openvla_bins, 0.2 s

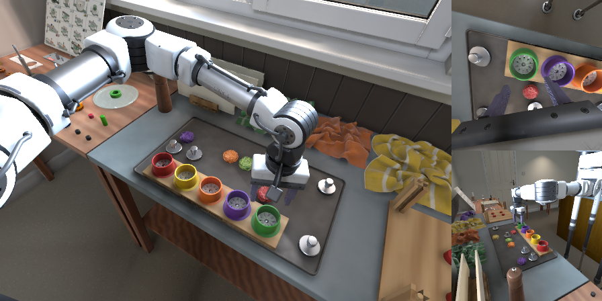R 105 111 569, -4 69 72, -99 -11 4, 70. Base. Camera 568, 4 -70 -72

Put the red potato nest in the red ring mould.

131 115 149 128 132 132 136 128 128 128
